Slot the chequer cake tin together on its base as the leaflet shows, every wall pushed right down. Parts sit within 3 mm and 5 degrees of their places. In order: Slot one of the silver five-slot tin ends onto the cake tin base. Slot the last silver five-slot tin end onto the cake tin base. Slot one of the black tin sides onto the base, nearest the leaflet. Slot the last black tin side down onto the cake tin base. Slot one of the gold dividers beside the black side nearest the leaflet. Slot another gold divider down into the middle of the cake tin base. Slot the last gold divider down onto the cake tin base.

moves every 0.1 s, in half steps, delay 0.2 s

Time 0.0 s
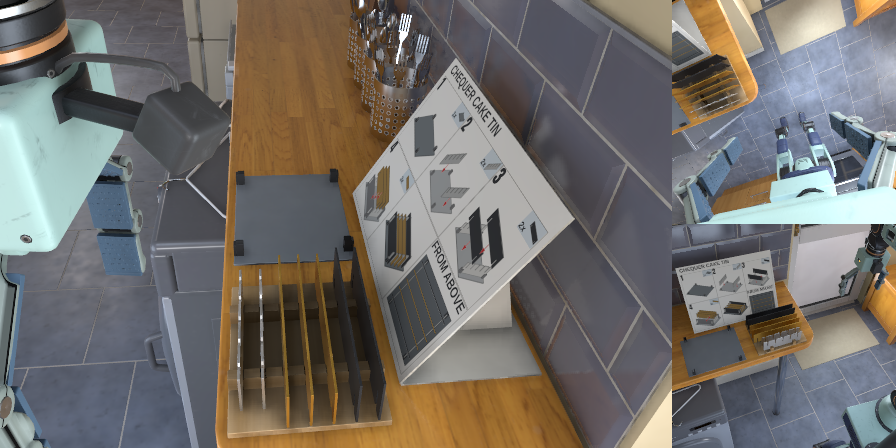C539 R469568302500600500500500400138e381491303

hold
B500501500
B500504501
B500507502
B499511502
B499515502
B499519503
B499522505
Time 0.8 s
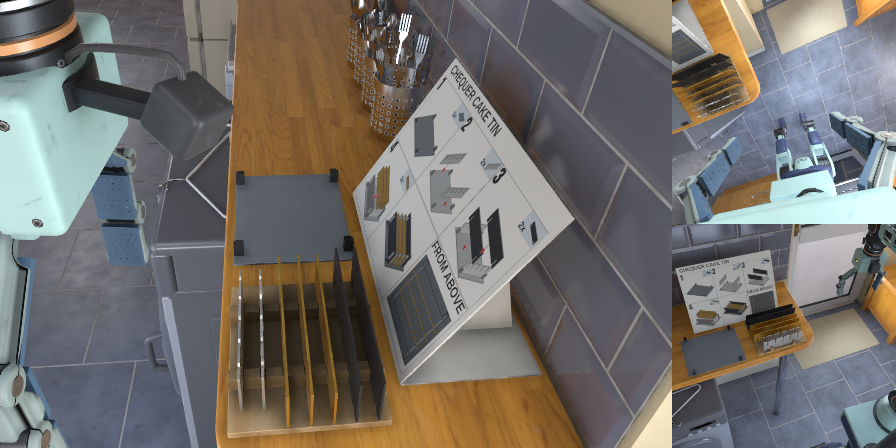C539 R469568305500600500501500400138e381491306

B499524505
B499527505
B499530506
B498532506
B498534507
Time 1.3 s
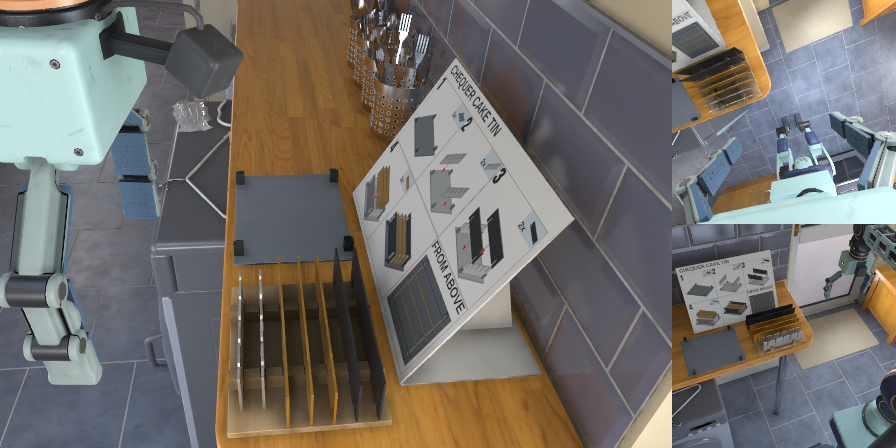C539 R468568319500600500502500400138e380491319

B498536507
B498537507
B498538507
B498538508
B498539508
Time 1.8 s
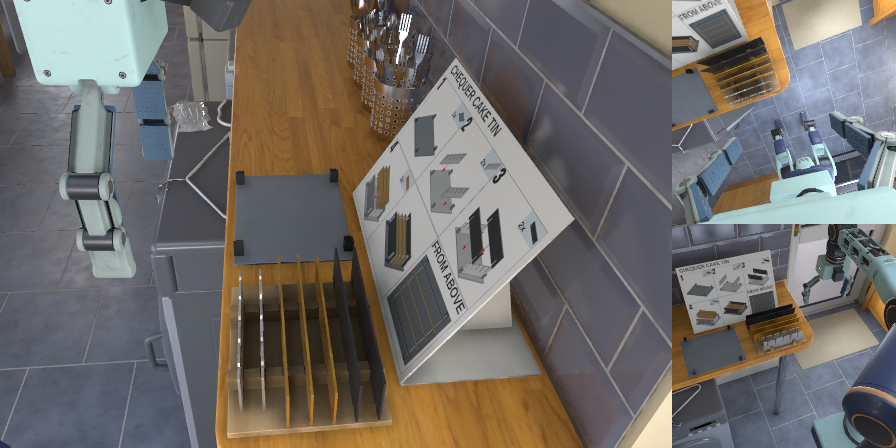C539 R466568341500600500505500400138e379491338

B498539508
B498538507
B498537507
B498537507
B498535507
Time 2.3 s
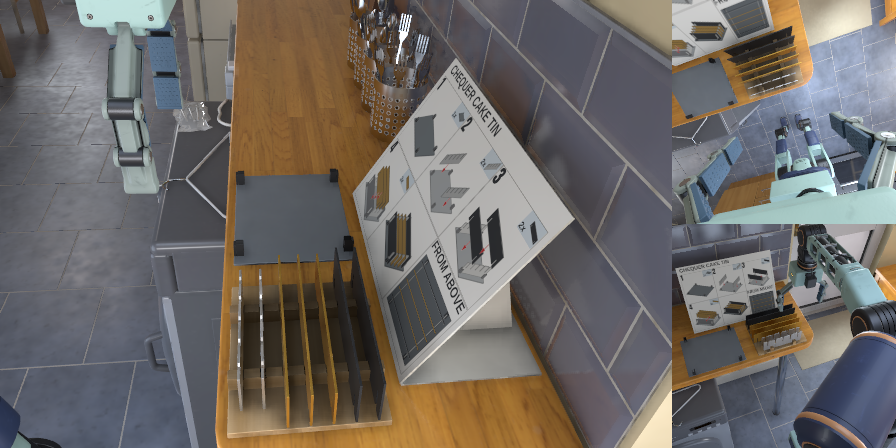C539 R463568365500600500508500400138e376491360

B499533507
B499530506
B499528505
B498525505
B499522504
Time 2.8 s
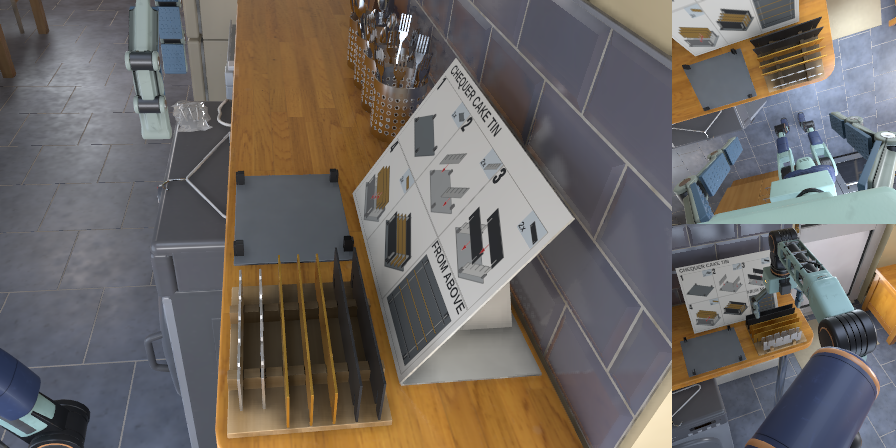C539 R461568386500600500510500401138e374491379

B499520504
B499516503
B499512503
B500509502
hold
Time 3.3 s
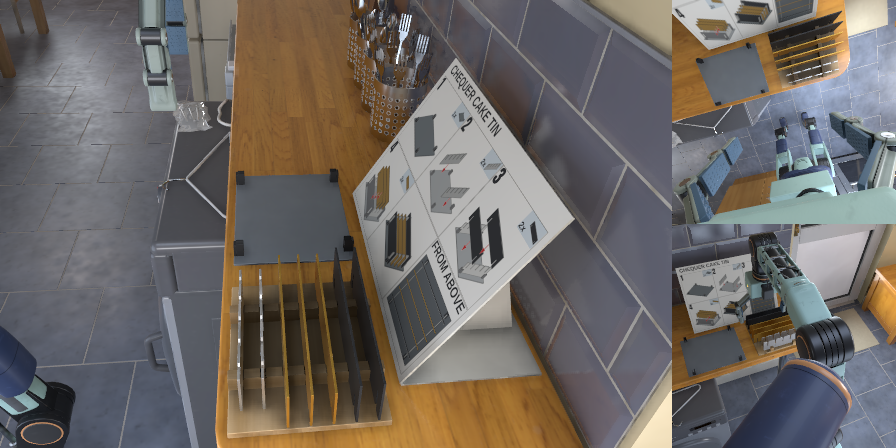C539 R459568399500600500512500401138e372491391

hold
hold
hold
hold
R503506497500494500460
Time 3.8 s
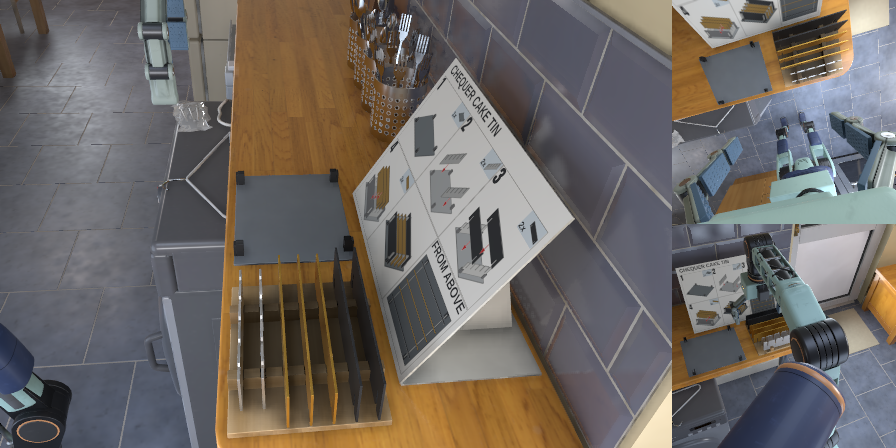C539 R458568401500600500512500401138e371491393

R505514491500488500460
R510524482500478500460
R514534478500470500460
R517540475500466500460
R518540473498462499460
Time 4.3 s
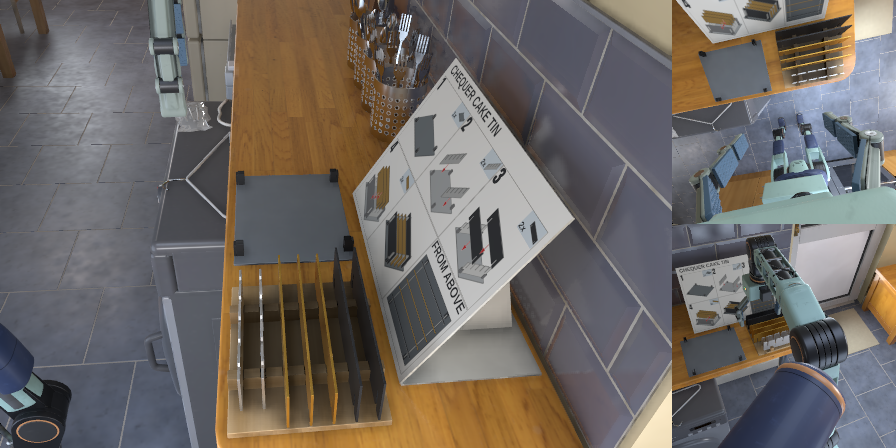C539 R459570400500600500521500402116e372492393

R517540472498462499460
R517540472500462500460
R518540473500462500460
R518540473498462499470
R517542472498462499500
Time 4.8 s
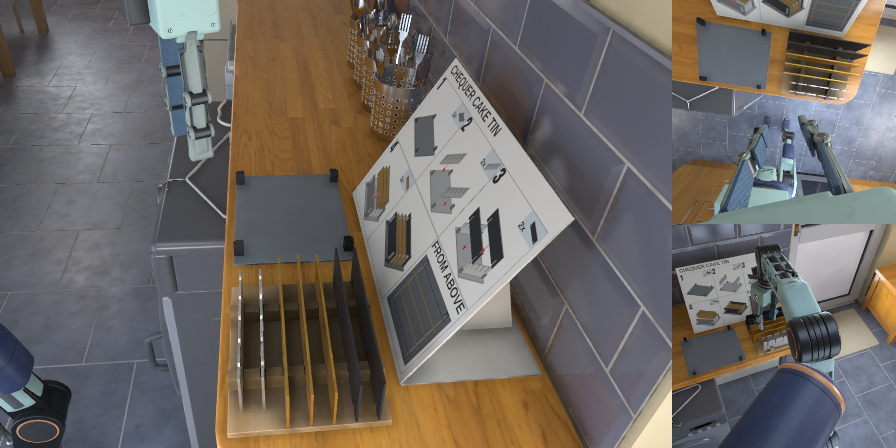C539 R464581392500600500554500416044e378493394

R517540472501462498500
R518542471501462498500
R517542472498464499500
R517540475498464499500
R518540473498462499500
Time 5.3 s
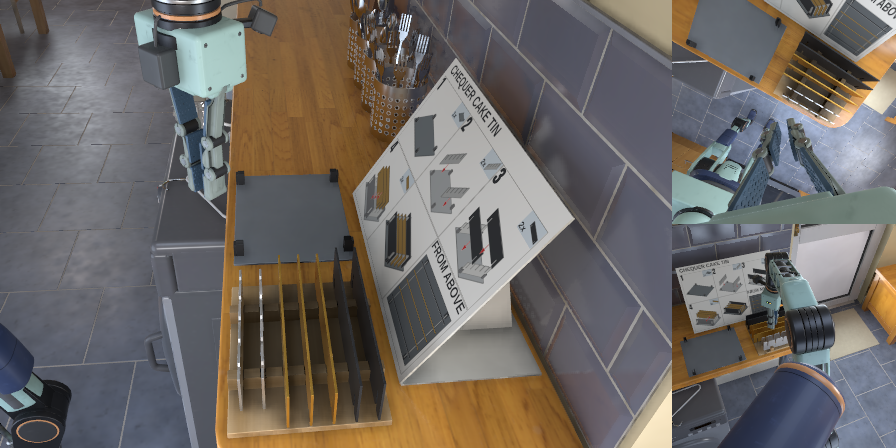C539 R469593385500600500580500440014e386496393

R518540471500462500500
R517540472500462500500
R517540472498462499500
R517540472498462499500
R515544474501464498500
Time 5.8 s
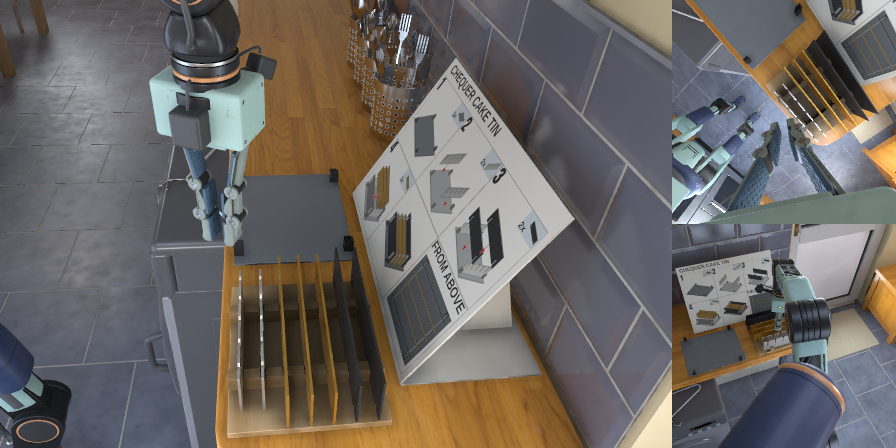C539 R473604377500600500596500472014e394499390

R515548476501468498500
R513554479498472499500
R510556482498476499500
R506550490498484499500
R504536495
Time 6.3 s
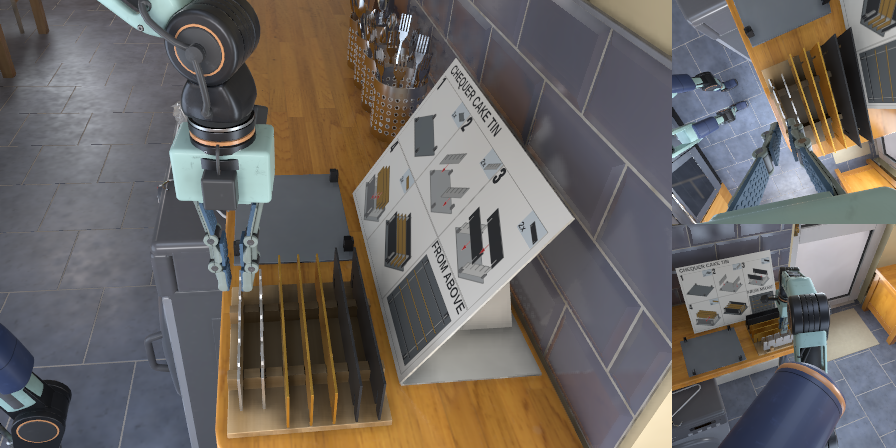C539 R477616371500600500600500504014e402504386

R501520498500498500500
R500506500
hold
hold
R496508502
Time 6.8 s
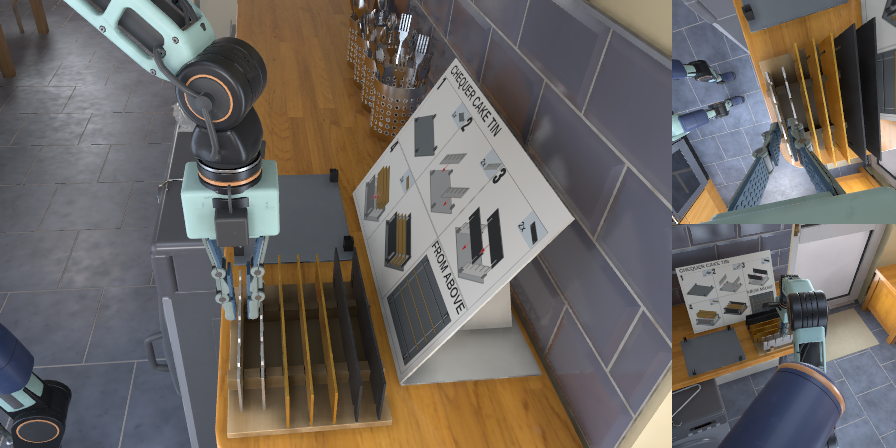C539 R479625369500600500599500511014e406507385

R493518502503500500500
R495528503504500501500e511510502
R497532500e517512505
R499532502e516512500
R500526500
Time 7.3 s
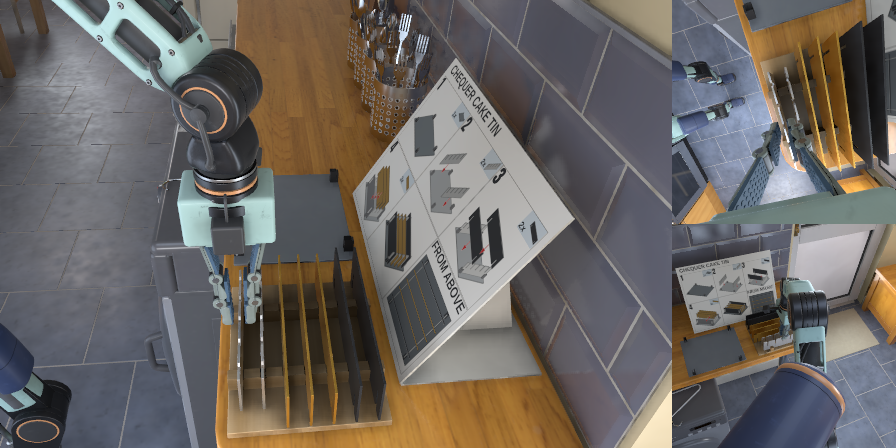C539 R477628369500600501599500511014e407508385

R500514500
R500504500
hold
R500498500500500500486
hold
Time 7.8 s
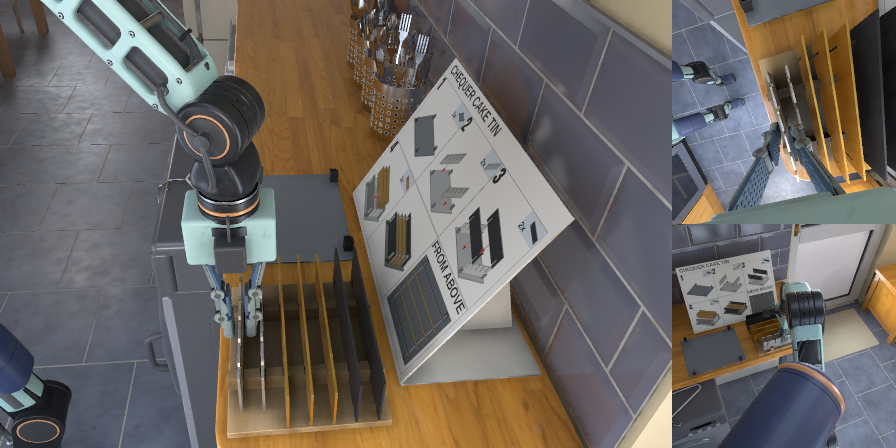C539 R477634370500600502599500511014e410510385

hold
hold
hold
hold
hold
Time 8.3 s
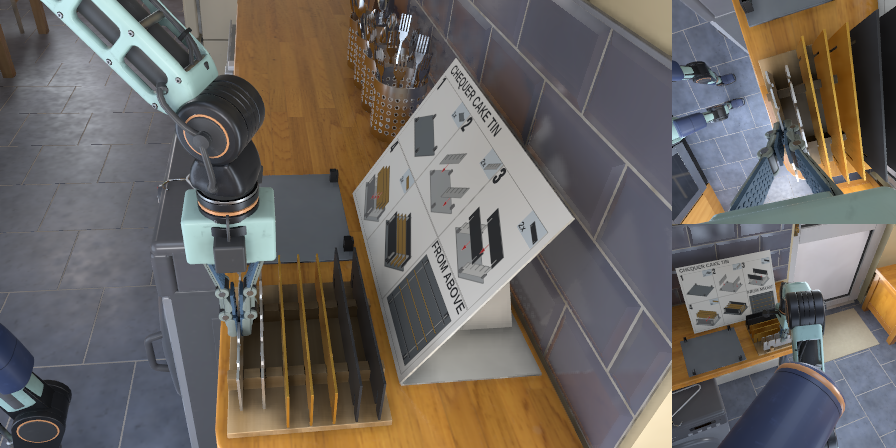C539 R477634370500600502599500511002e410510385

hold
R500486500
R500468500
R500448500
R499436504499502502500
R502436525500512500500
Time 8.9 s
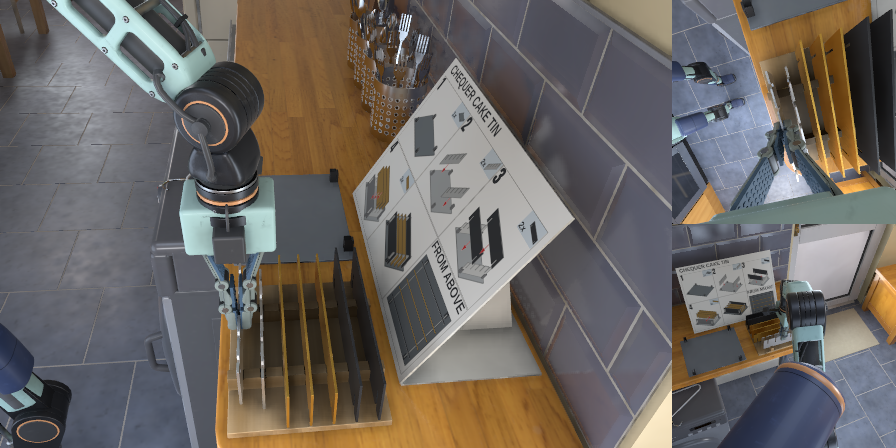C539 R477629370500600502599500511002e408509385

R505444552500522500500
R508462573500530500500
R508482582500536500500
R507494583500538500500
R507498583501536498500
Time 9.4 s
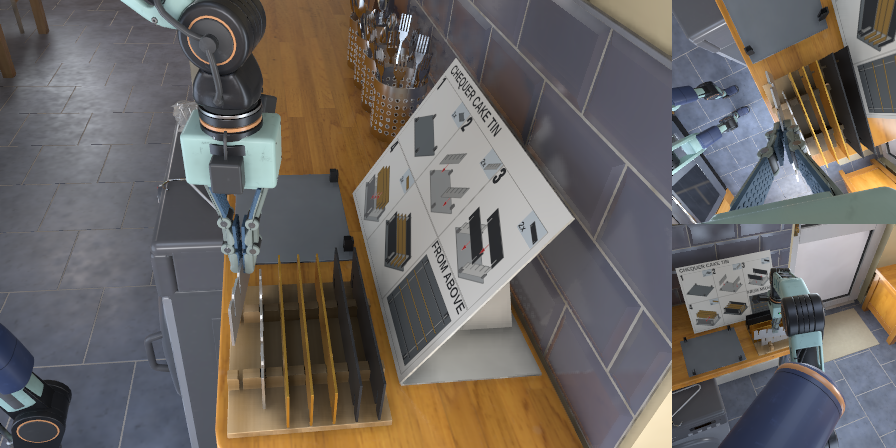C539 R478615382501600501600499493002e402504390

R508500584501536498500
R508500582501536498500
R507500583501538498500
R507500583501536498500
R508498584501536498500
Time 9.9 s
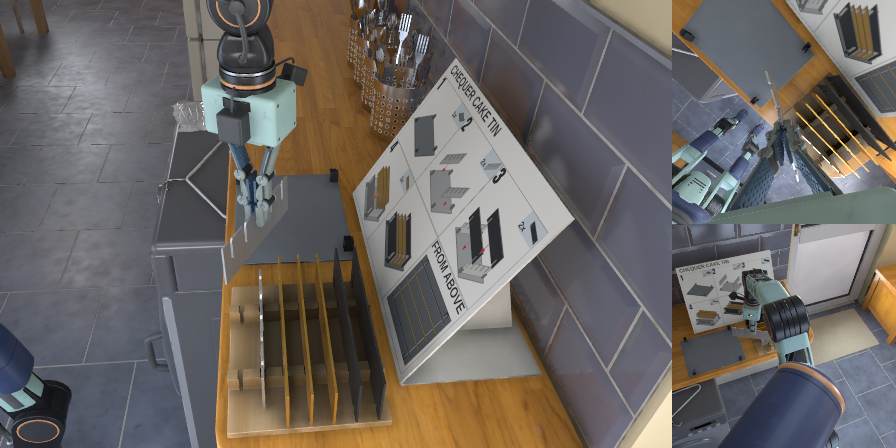C539 R480615404502600501591499459002e401504400

R508500584501538498500e503514548
R508500582501536498500
R507500583503536500500
R507500583503538500500
R507500583503538497500
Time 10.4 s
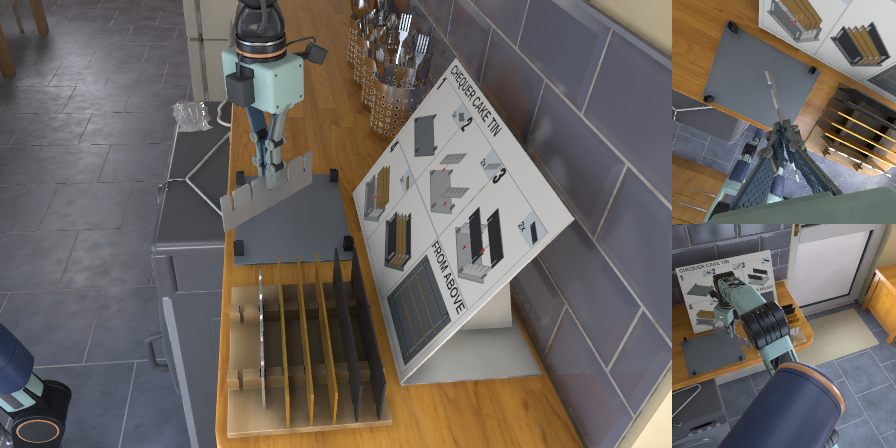C539 R483615427503600500572498431002e402508412

R507500583501536498500
R507500583501536498500
R510500583503536497500
R508500582503536497500
R506506578501534498500
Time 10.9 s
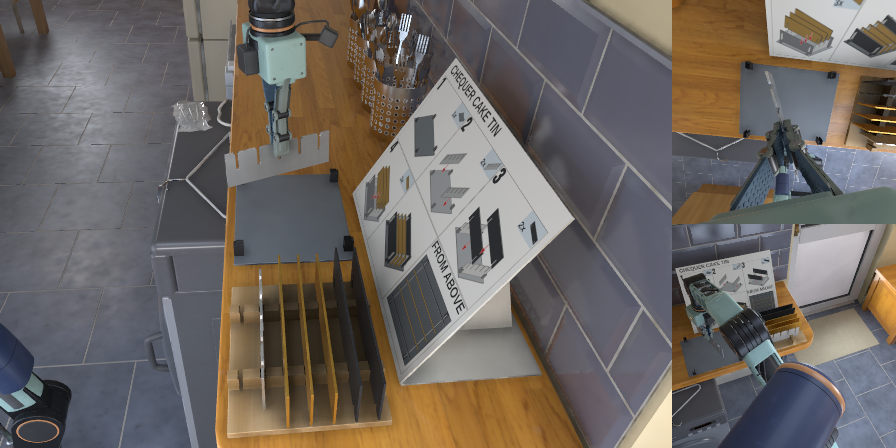C539 R485615449504600500544498410002e403514423

R506516572501532498500
R505530561503528500500
R504540546504522498500
R503540527503512497500
R501532511501504498500
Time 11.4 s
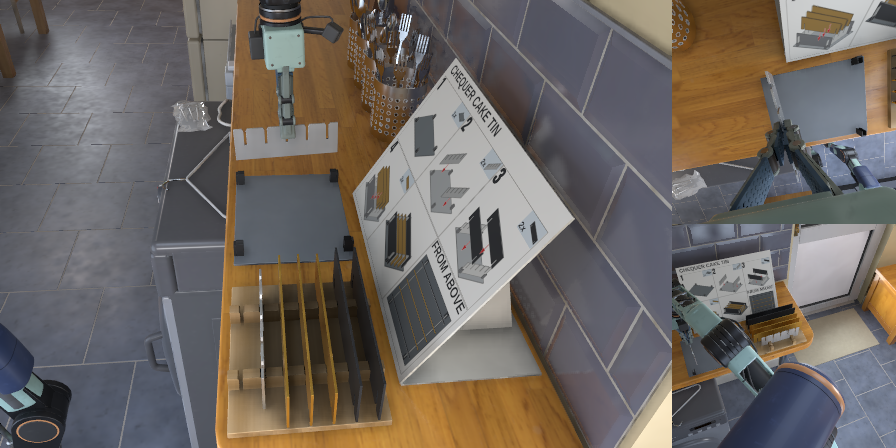C539 R486619468505600500515499401002e405523434

R500518503
hold
hold
hold
R497506500500502500500
R496514499
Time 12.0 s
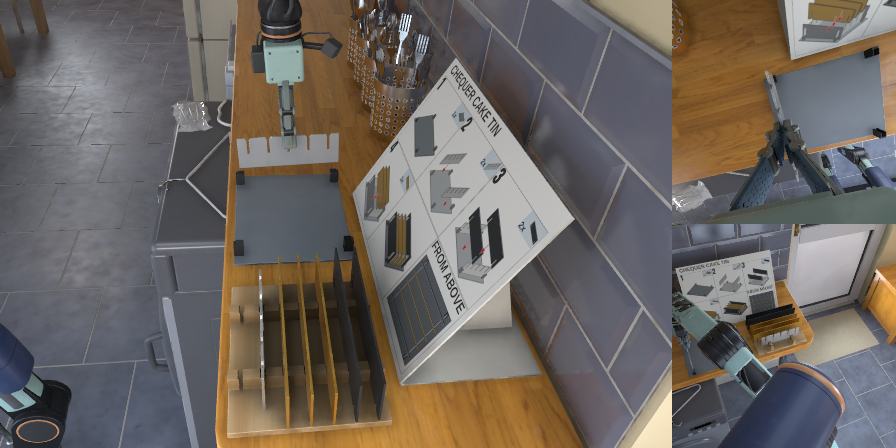C539 R487625471506600500512500401002e407527437

R497516500
R499514502e498506509
R497512500
R497512500
R500510500502500501500
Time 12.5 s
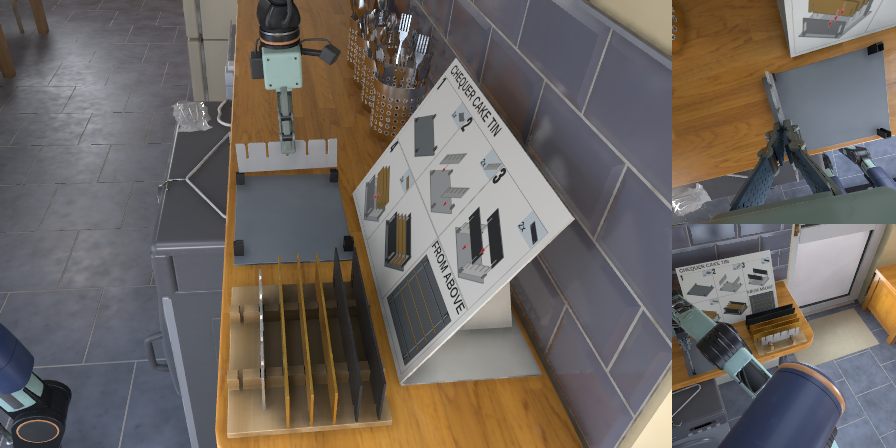C539 R486628471506600500511500401002e407527438

R501512498500500503500
R503516500499500507500
R504520501499500507500
R504522501500500506500
R500518500
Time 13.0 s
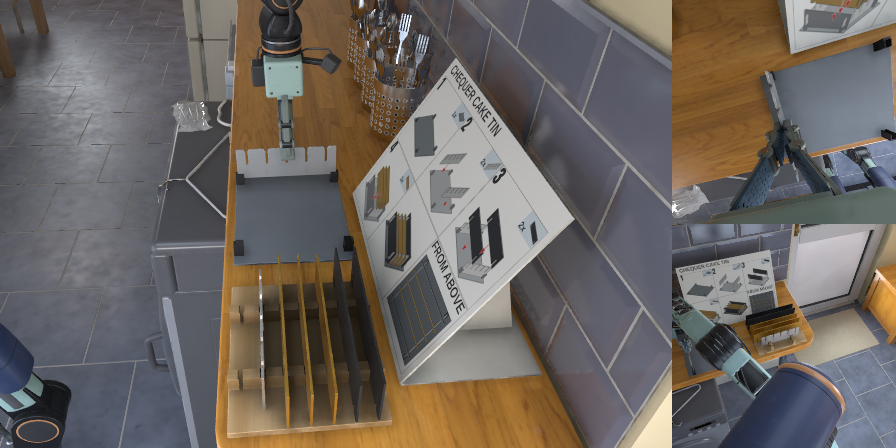C539 R486632471503600500511500401002e409530439

R500510500
hold
R500506500
hold
R500506500500500500510
R500506500500500500508
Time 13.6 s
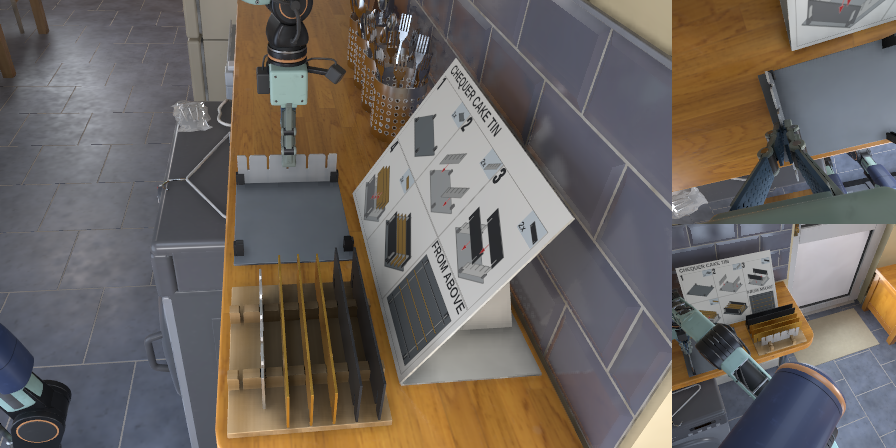C539 R487635471501600500511500401002e411533439

hold
hold
hold
hold
R500486500
R501468498
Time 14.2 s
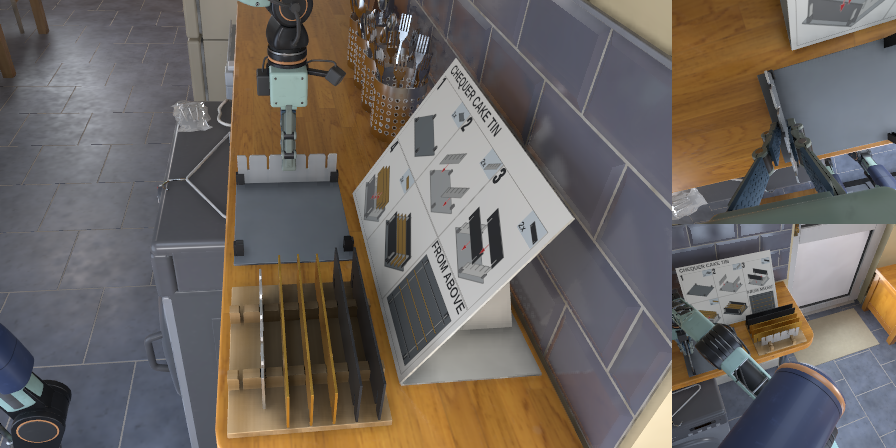C539 R487636471501600500511500401014e411533439

R501448490500496500500
R500442479500490500500
R498454453500480500500
R498472429500468500500
R499488419500464500500
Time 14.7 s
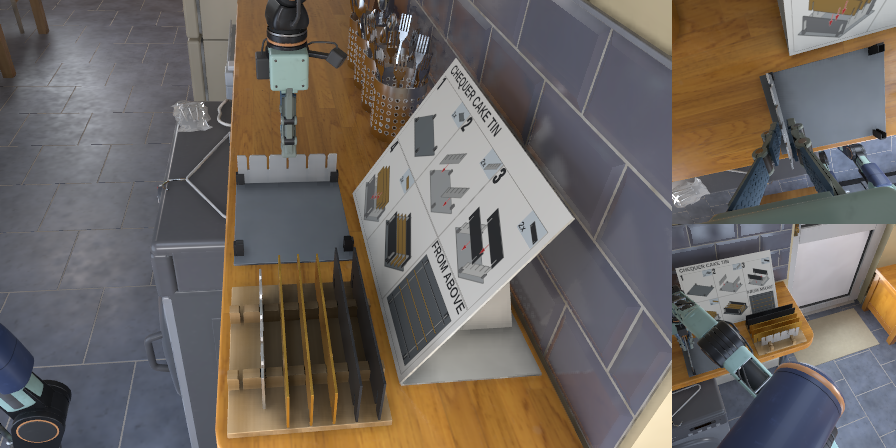C539 R487626469501600501514500401014e409528436

R498494418499464502500
R498498418499464502500
R498500418499462502500
R498500418500462500500
R498500418498464499500e498480463
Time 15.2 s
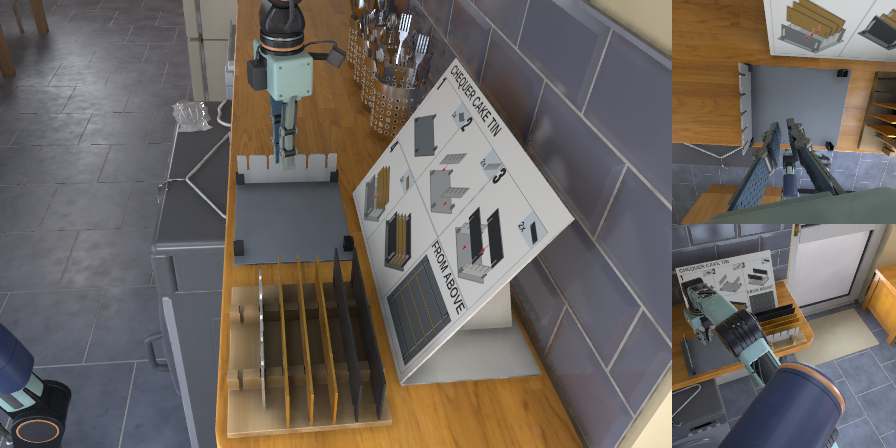C539 R486622448501600501545501411014e408518424

R499500419498464499500e498484466
R499500419499464502500
R499500416499464502500
R499500416500464500500
R498500418500462500500
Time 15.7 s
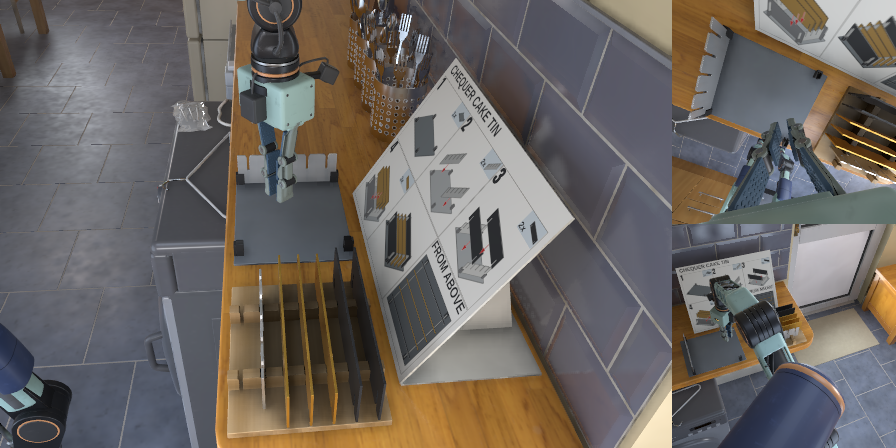C539 R485622426501600501573500432014e408513413

R498500418500462500500
R498500418500464500500
R499498419500464500500
R499500419500464500500
R498502418499464502500
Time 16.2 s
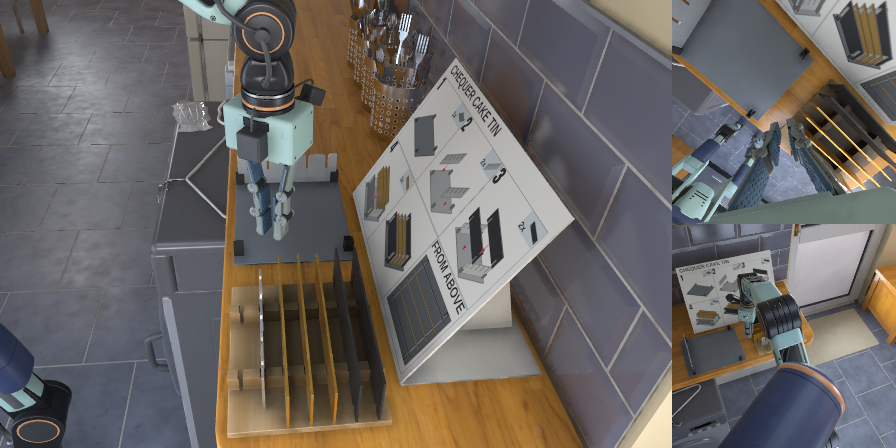C539 R485622403500600501592500461014e408510401

R498500418498464499500
R499500422498464499500
R498504426500466500500
R500508436500472500500
R498510453500480500500e507504483
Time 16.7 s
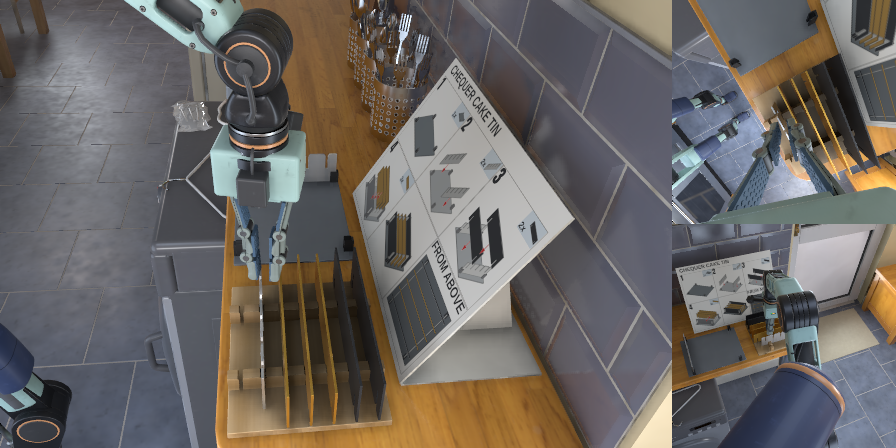C539 R484622382500600501600500494014e409509389

R500512470500486500500
R501508487
hold
hold
hold
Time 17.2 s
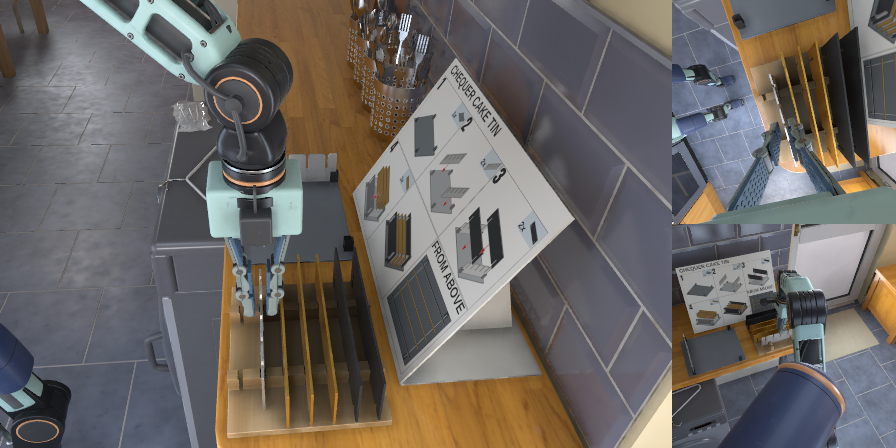C539 R484625371499600502599500511014e411510384

R500510500
R500520500
R500530500
R500532500
R500530500
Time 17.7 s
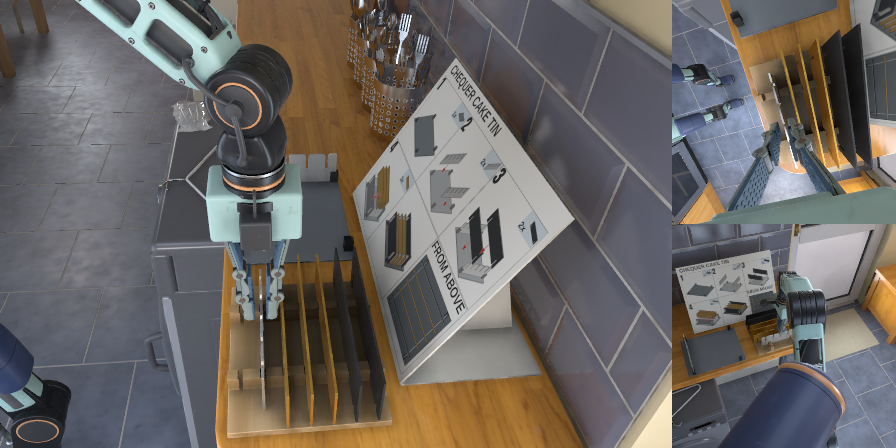C539 R484627370500600502599500511014e411511384

R500524500
R500514500
hold
hold
R500498500498500499486
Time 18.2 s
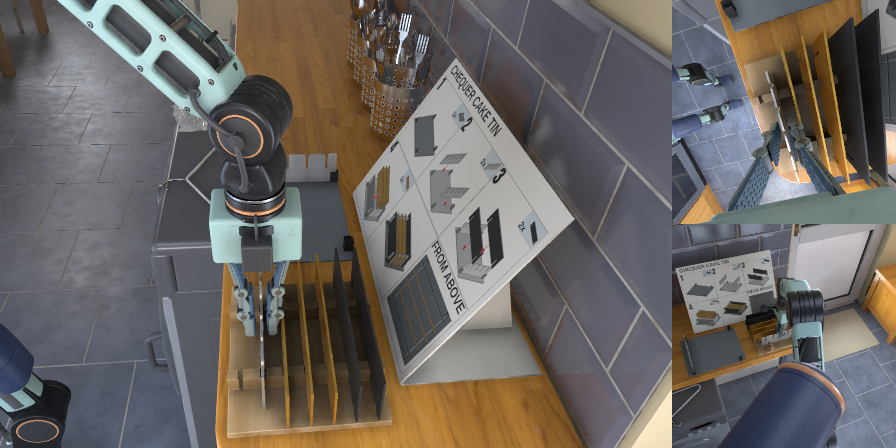C539 R484634370499600502599500511014e414513383

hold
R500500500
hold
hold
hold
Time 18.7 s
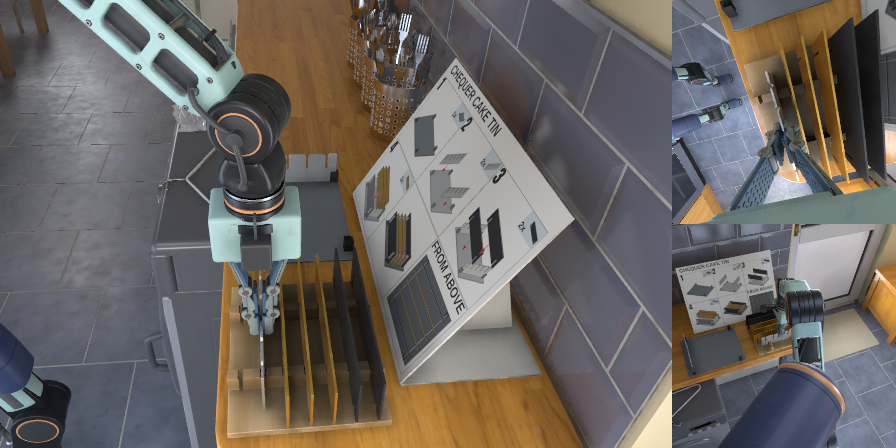C539 R484633371500600501599500511003e414513384

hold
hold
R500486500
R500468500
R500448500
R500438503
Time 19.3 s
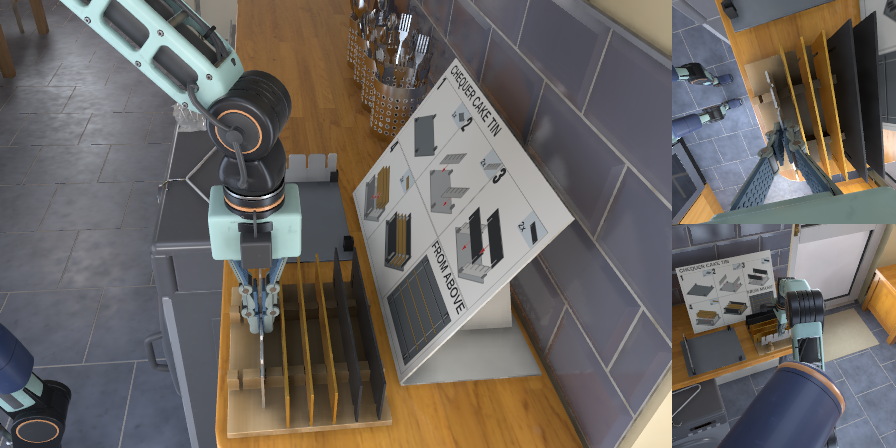C539 R484632370500600501599500511003e413513384

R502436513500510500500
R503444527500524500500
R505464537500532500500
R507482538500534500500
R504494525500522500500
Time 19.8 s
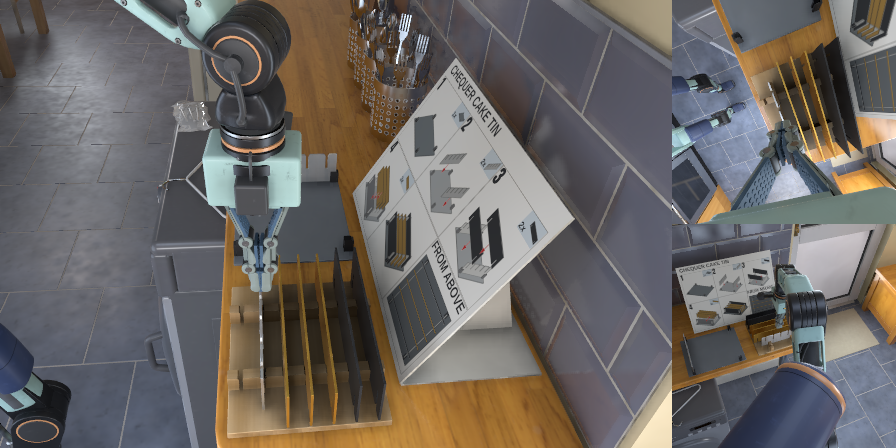C539 R485616374501600501600499500000e407507386

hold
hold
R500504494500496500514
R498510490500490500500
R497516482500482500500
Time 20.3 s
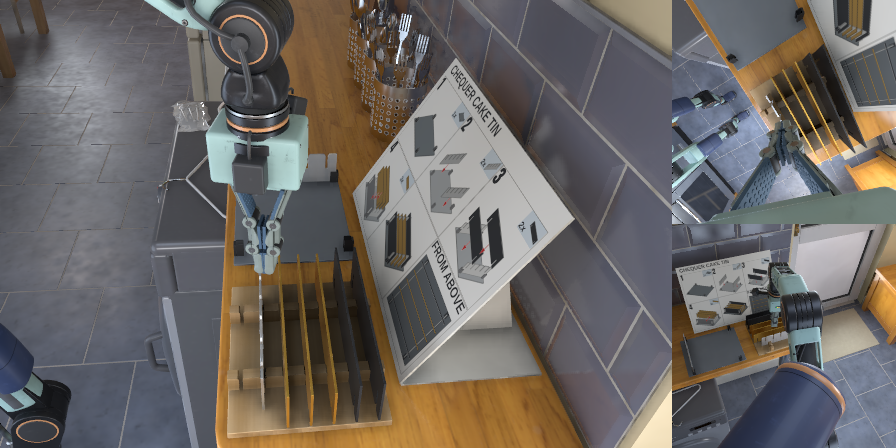C539 R485615378501600501599499487000e406507389

R497522473502478501500
R497528470502476501500
R497528470500476500500
R496528480500482500500
R497526492500490500500
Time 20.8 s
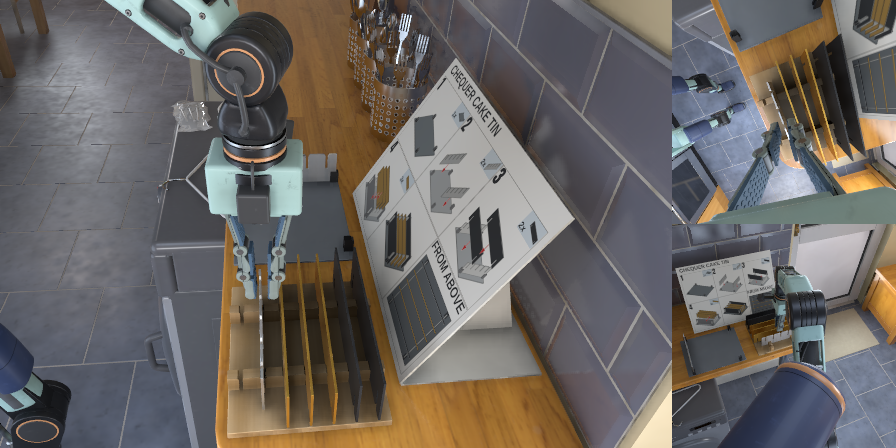C539 R485621372500600501600500505014e408508385

R500516497
hold
R500500500
hold
R500502500
R500508500
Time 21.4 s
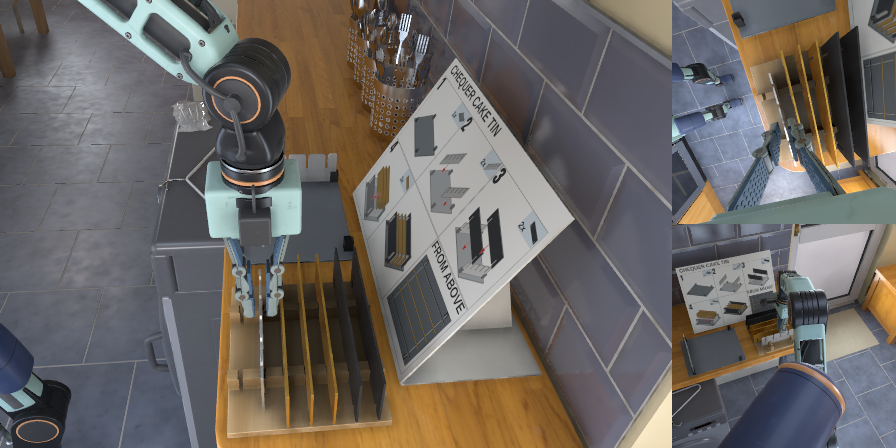C539 R484625370500600501599500512014e410510383

R500518500
R501528498
R500532500
R500530500
R500524500
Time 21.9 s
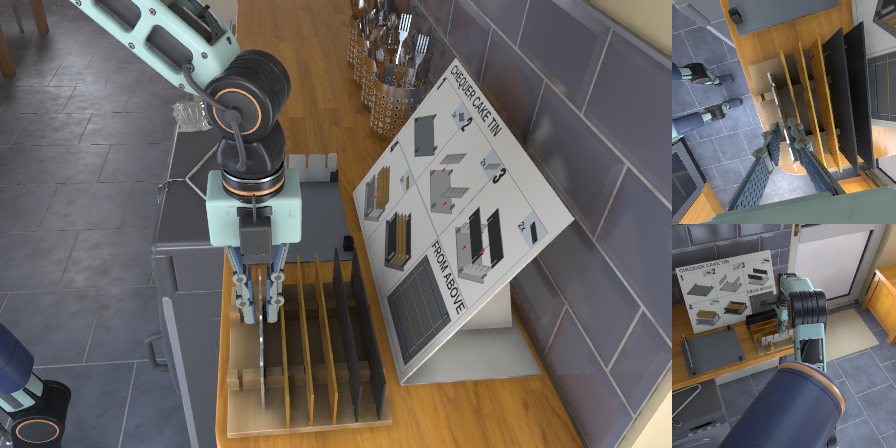C539 R484628370500600501599500512014e412511383

hold
R500504500
R500500500
R500500500500500500486
hold
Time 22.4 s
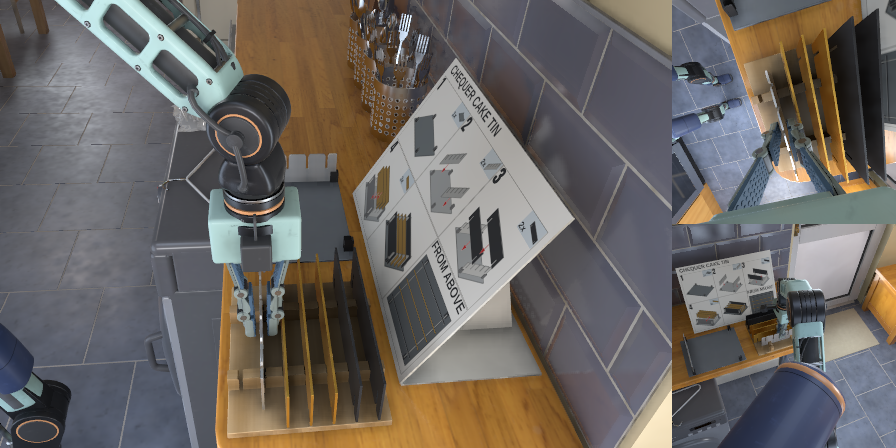C539 R484633370500600501599500512014e414513383

hold
hold
hold
hold
hold
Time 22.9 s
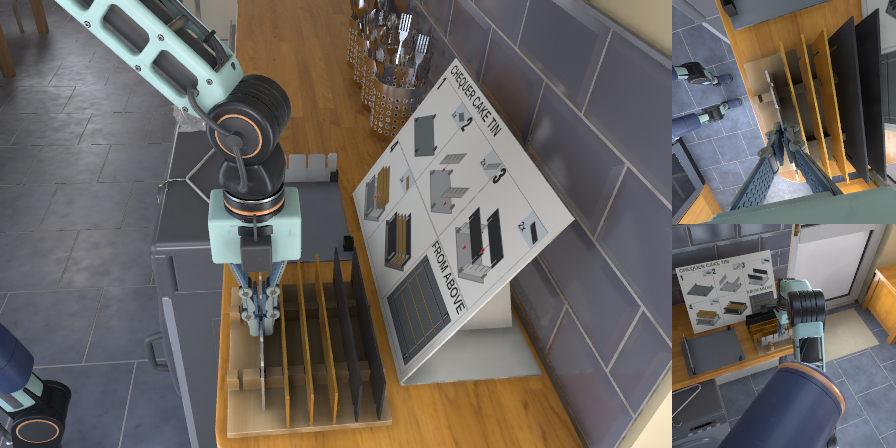C539 R484634370500600501599500512002e414513382

hold
R500486500
R500468500
R500448500
R500436503500502500500
R501434514500512500500
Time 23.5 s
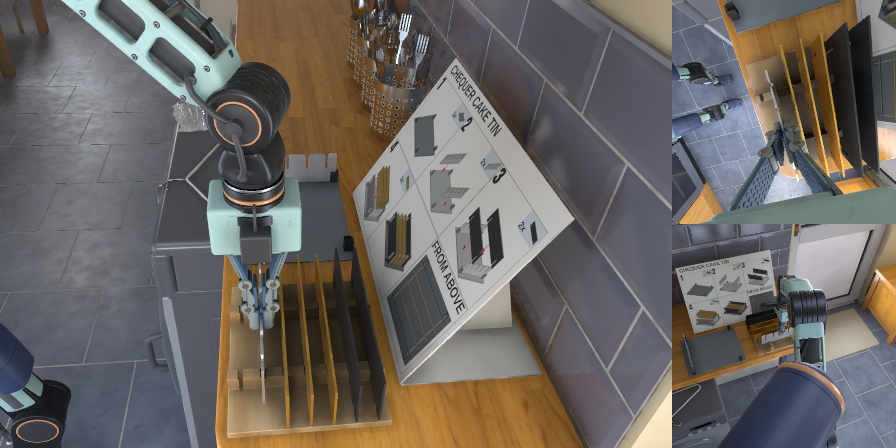C539 R484629370500600501599500512002e412512383

R503444527500524500500
R507464535500532500500
R507482538500534500500
R507492541500536500500
R506498542500536500500
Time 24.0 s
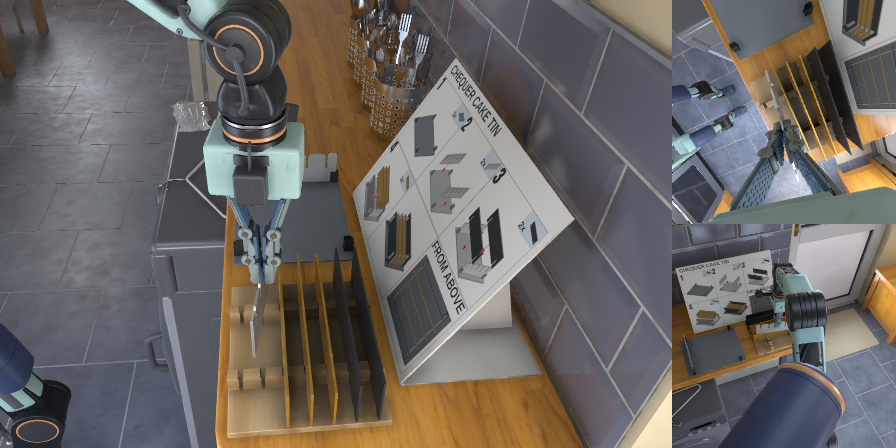C539 R485615376501600501600499493002e406507386

R506500542501536498500
R506500542501536498500
R505500539501536498500
R505500539501536498500
R506500542501536498500
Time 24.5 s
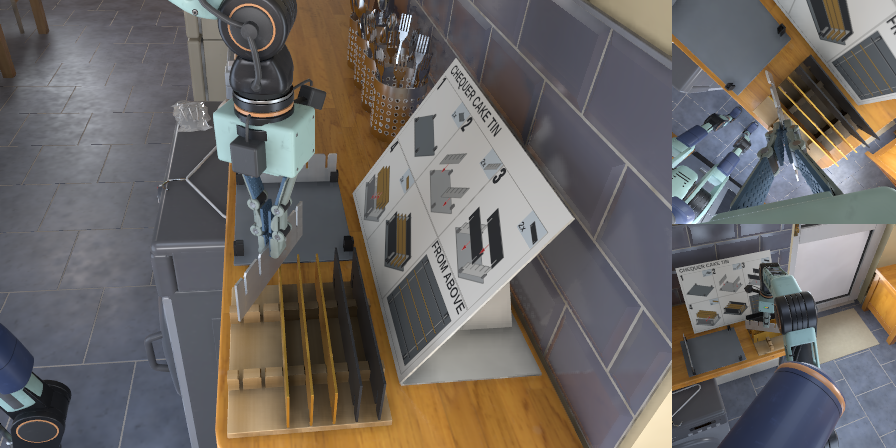C539 R487615387502600501591498459002e406507392

R506500542501536498500e501504533
R506500542501536498500
R506500542501536498500
R507498541501536498500
R506498542501538498500
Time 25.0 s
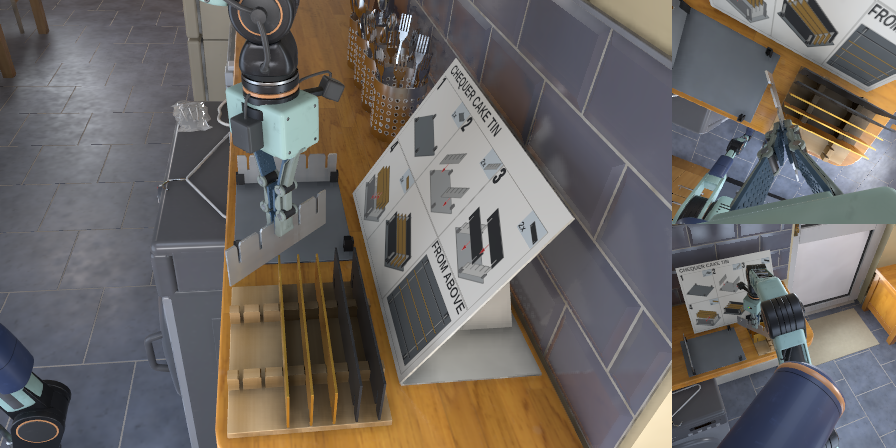C539 R488615399504600501572498431002e406508400

R506500542501536498500
R506500542501536498500
R505500539501536498500
R505500539503536500500
R505504539503534500500
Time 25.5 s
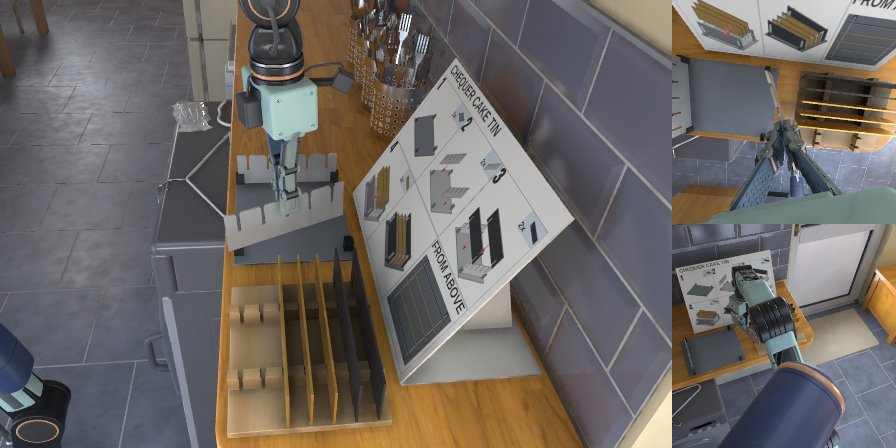C539 R490615410505600500544498410002e406509407

R505512537501532498500
R505528531501528498500
R504538525501522498500
R502540515501514498500
R502534507501506498500
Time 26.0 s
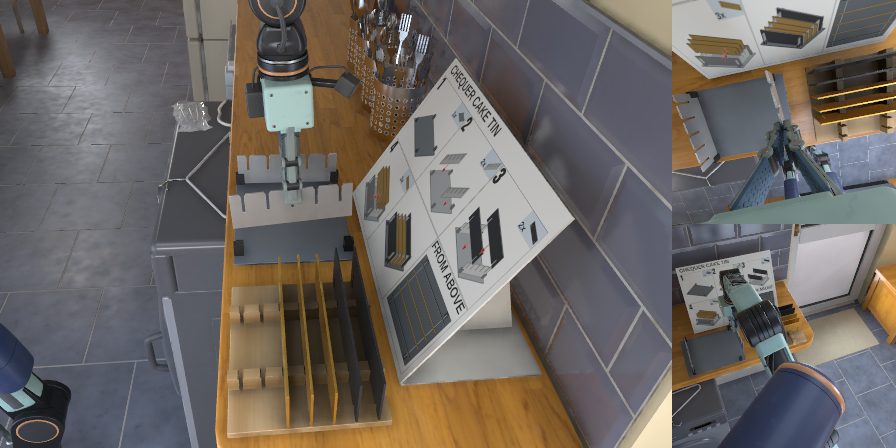C539 R491619419506600500516499401002e407512413

R499520502
hold
R500498500
hold
R500500500
